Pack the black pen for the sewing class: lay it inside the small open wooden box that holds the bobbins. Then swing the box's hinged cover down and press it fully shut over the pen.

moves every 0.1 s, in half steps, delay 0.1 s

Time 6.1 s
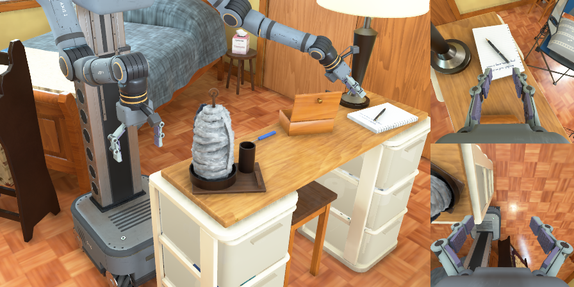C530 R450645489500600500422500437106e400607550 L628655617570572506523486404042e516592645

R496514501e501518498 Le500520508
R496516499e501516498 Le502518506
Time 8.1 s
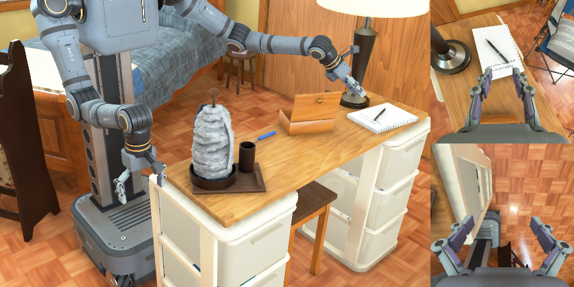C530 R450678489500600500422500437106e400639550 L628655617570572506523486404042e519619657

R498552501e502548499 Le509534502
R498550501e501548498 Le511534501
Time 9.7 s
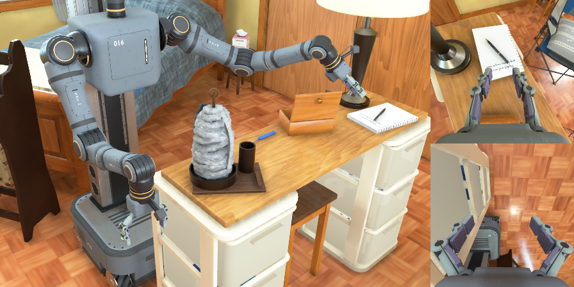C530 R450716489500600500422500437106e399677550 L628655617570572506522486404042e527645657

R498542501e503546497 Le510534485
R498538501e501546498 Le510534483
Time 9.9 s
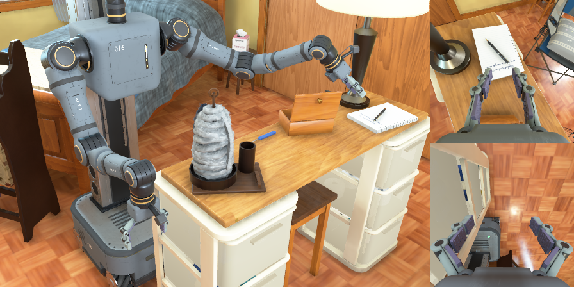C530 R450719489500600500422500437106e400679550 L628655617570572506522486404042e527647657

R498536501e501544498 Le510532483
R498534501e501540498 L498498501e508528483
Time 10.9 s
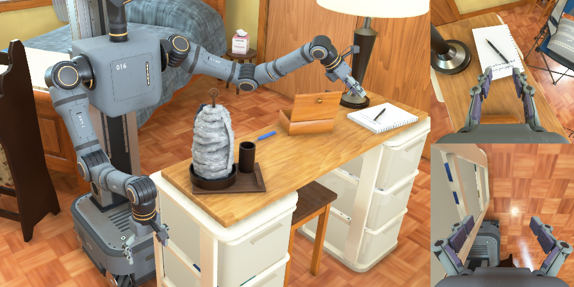C530 R450732489500600500422500437106e400695550 L628655617570572506523486404042e530657652

R498508501e501508498
R498506501 L496500501
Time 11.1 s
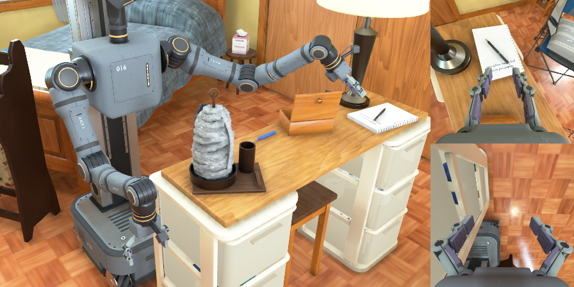C530 R450734489500600500422500437106e400696550 L628655617570572506523486404042e530658651

hold
hold
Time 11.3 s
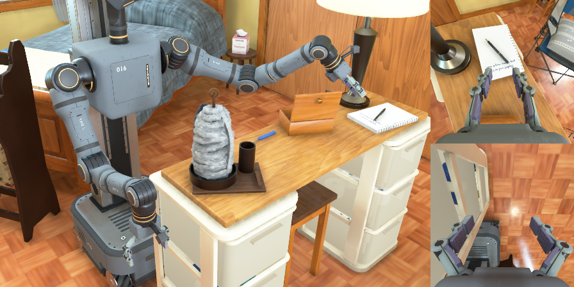C530 R450734489500600500422500437106e400697550 L628655617570572506523486404042e530658651

hold
L509508502
L521518502502502499500
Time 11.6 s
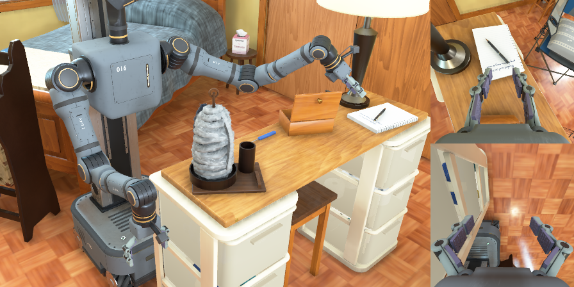C530 R449734489500600500422500437106e400697550 L628655617570572506523486404042e530658651

L538532504
L549540505504502499500
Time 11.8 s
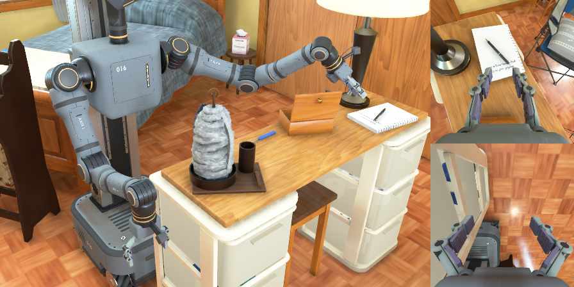C530 R449734489500600500422500437106e400697550 L630657617570572506522487403042e530658650

L556546507
L558548508504502499500
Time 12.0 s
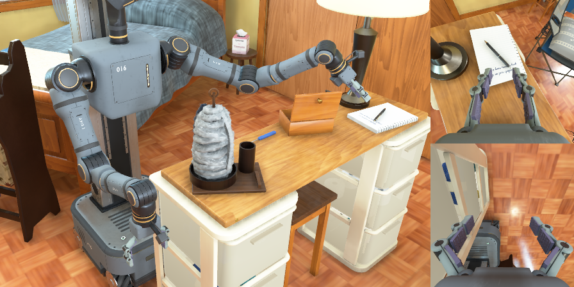C530 R449734489500600500422500437106e400697550 L634661618569572506522487403042e531658647

L558548507504502499500
L555548505504502499500
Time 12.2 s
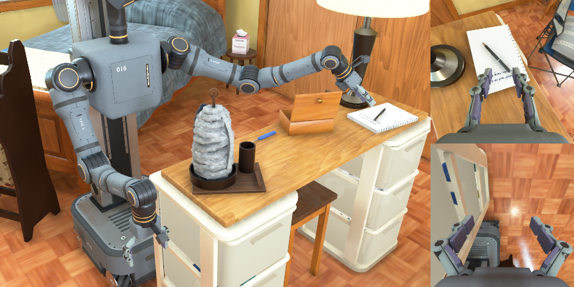C530 R450734489500600500422500437106e400697550 L640665619569572507521489403042e531656644

L545542504504502499500
L534536503
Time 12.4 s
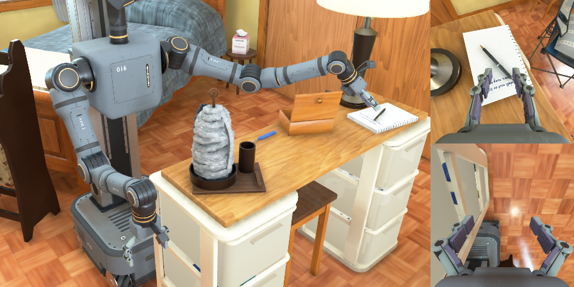C530 R450734489500600500422500437106e400697550 L646670619569572507521490403042e532653640

L521528502
L513524503
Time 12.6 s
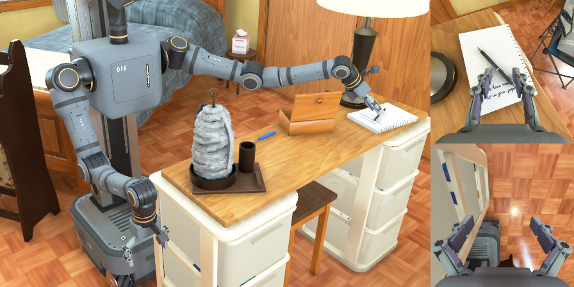C530 R450734489500600500422500437106e400697550 L649674620569572508520491403042e533649636

L506518500
L502512501
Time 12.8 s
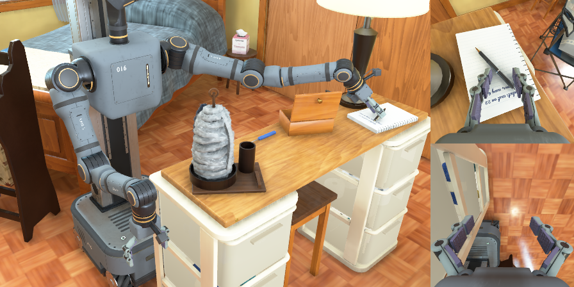C530 R449734489500600500422500437106e400697550 L651677620569572508520491403042e533646635

L500504500
hold
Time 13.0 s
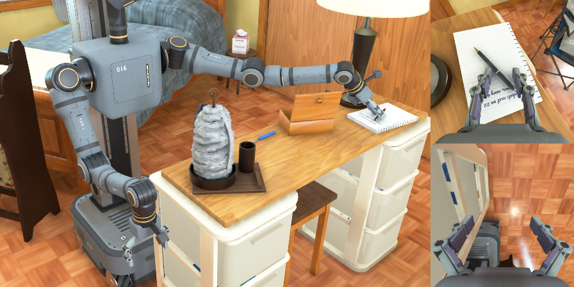C530 R449734489500600500422500437106e400697550 L652678620569572508520491403042e533645634

R500498500
L496502501500500500460
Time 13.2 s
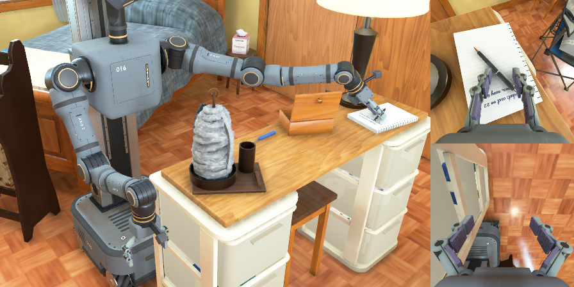C530 R449734489500600500422500437106e400697550 L652678620570571508520491402042e533644634

L496502501500500500460
L496502501500502500460
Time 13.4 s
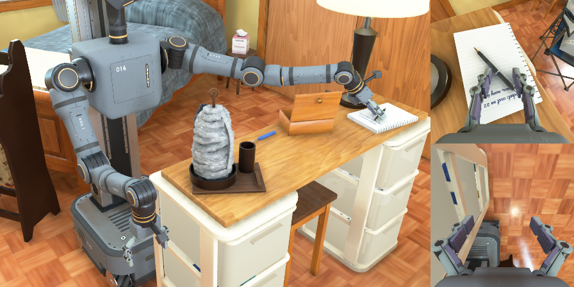C530 R449734489500600500422500437106e400697550 L652678620570571508520491402042e533644634

L496502501498502501463
L496502501
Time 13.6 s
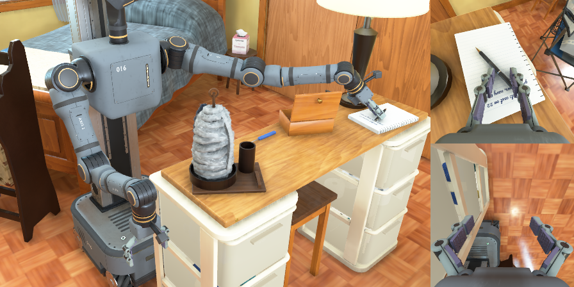C530 R450734489500600500422500437106e400697550 L652678620570571508520492402025e533645634

hold
hold
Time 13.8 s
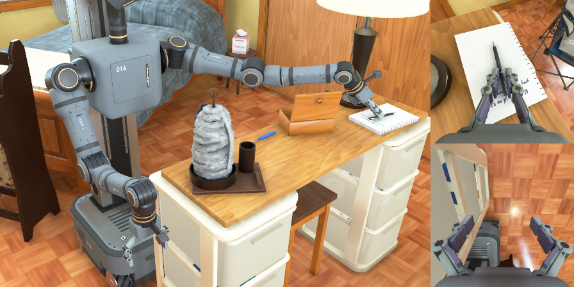C530 R449734489500600500422500437106e400697550 L652678620570571507520491402013e533645634

hold
hold
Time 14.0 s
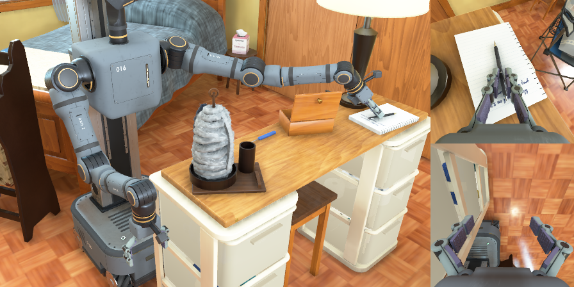C530 R449734489500600500422500437106e400697550 L652678620570571507520491402012e533645634

hold
L492488500
L484472500
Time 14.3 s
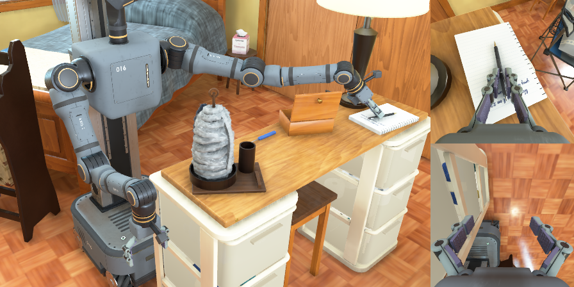C530 R449734489500600500422500437106e400697550 L652678620570572507520491402012e533645634

L468454498500498500500
L449444496
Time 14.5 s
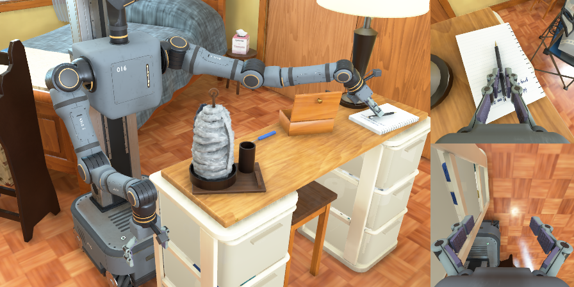C530 R450734489500600500422500437106e400697550 L651676619569572507520491402012e533647635

L423452491
L403462488501498502500
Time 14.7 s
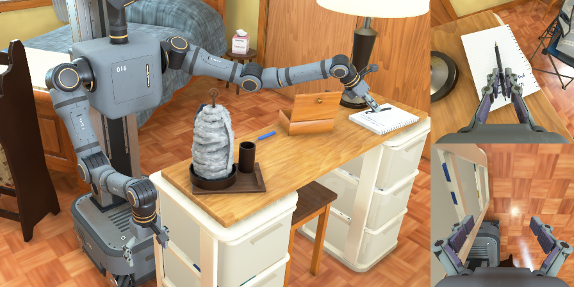C530 R450734489500600500422500437106e400697550 L646671619570571508520491403012e532652638

L386474486501498502500
L384478485502496501500
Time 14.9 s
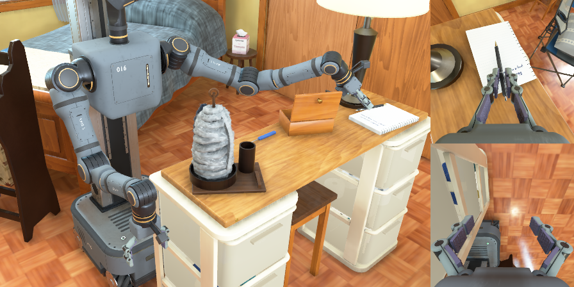C530 R450734489500600500422500437106e400697550 L637668618570571508521491403012e530658645

L394484486
L416488490503498503500
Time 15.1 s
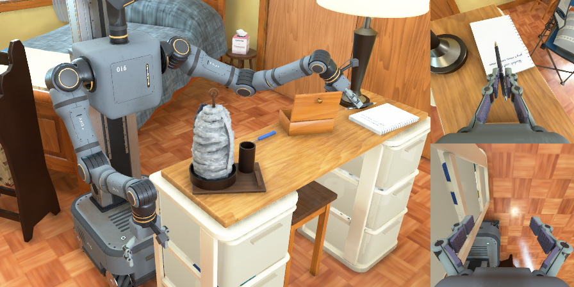C530 R449734489500600500422500437106e400697550 L626666616570570510522492403012e528663652

L451492495
L477494498
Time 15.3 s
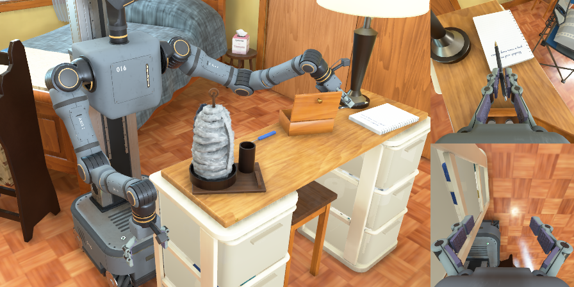C530 R449734489500600500422500437106e400697550 L618665615570571511522493403012e527665657

L494496500
hold
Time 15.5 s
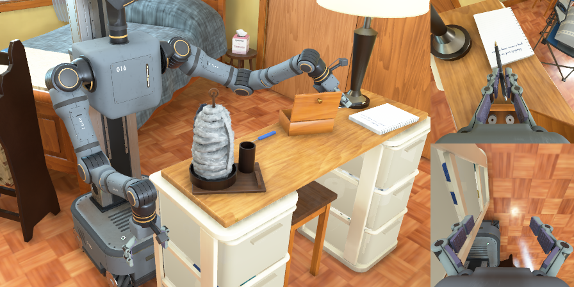C530 R450734489500600500422500437106e400697550 L618665615569572511522493403012e527665657

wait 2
R498496501
R498492501
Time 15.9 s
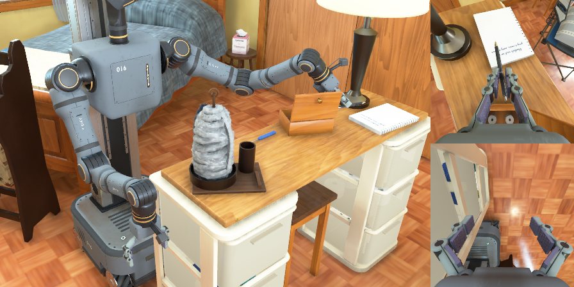C530 R450734489500600500422500437106e400697550 L618665615569572511522493403012e527665657

R498486501e501488498 Le496494501
R498480501e500480500 Le495488505
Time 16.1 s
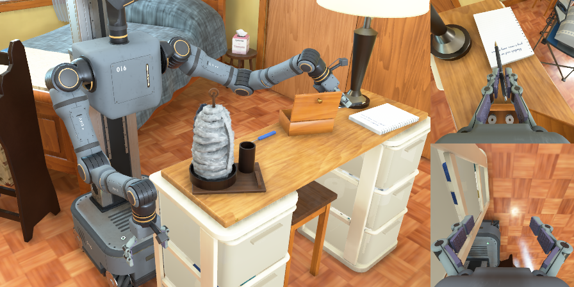C530 R449734489500600500422500437106e400697550 L618665615569572511522493403012e527665657

R500474500e502472499 L498498501e494482508
R498472501e502470499 Le493482506
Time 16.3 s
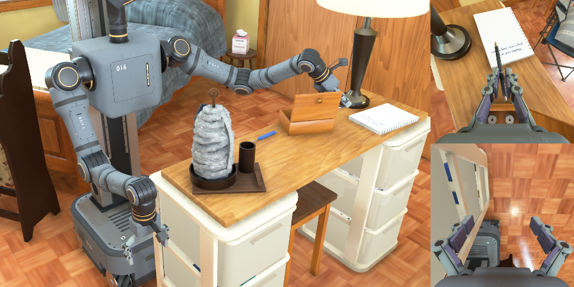C530 R450732489500600500422500437106e400695550 L618665615569572511522493403012e526663658

R500468500e501466498 Le491480507
R498462501e501462498 L496498501e492476508
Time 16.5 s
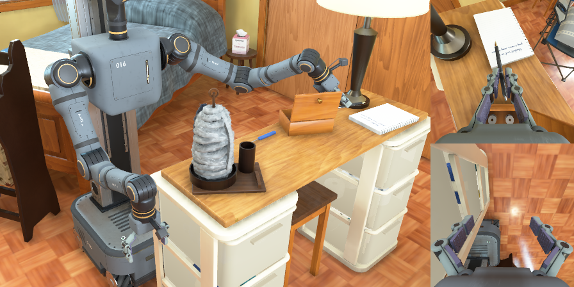C530 R450729489500600500422500437106e400691550 L618665615569571511522493403012e526661659

R498458501e501458498 Le490472509
R498454501e499454498 Le490470509
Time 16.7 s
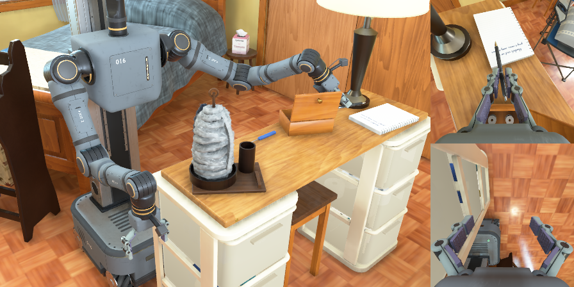C530 R450726489500600500422500437106e400689550 L618665615569571511522493403012e525659659

R498452501e501452498 L498498501e490468507
R498450501e501450498 Le489468505
